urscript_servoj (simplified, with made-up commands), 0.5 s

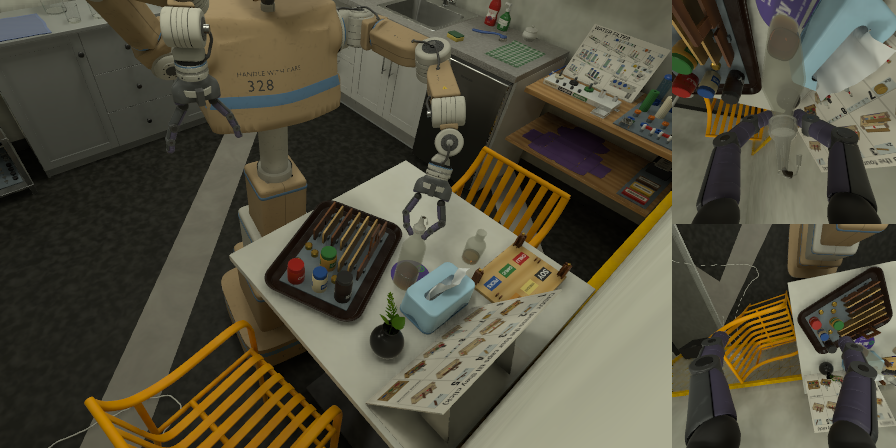R joints 157 28 -132 107 -73 52 65, 337 -280 1406, 0 0 -100, 0 100 0, 126, tips 0 -74 146, 0 74 147. L joints 94 18 -109 52 -45 20 -5, 610 155 1180, 33 -41 -85, 77 64 0, 19, tips 0 17 145, 0 -19 146. Torso joints 747. Base. Camera 1127 -416 1947, -59 37 -72, 47 88 6
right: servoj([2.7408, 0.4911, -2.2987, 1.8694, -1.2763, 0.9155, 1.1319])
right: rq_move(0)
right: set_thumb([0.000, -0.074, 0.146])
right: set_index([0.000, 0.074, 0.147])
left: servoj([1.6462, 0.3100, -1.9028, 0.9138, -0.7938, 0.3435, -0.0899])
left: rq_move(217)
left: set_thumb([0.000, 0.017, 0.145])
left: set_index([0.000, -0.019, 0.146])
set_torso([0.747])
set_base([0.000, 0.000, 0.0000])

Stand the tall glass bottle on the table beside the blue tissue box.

left: servoj([1.6380, 0.3118, -1.9016, 0.9162, -0.7858, 0.3343, -0.0925])
left: rq_move(247)
left: set_thumb([0.000, 0.000, 0.138])
left: set_index([0.000, 0.007, 0.134])
set_base([0.000, 0.000, -0.0001])
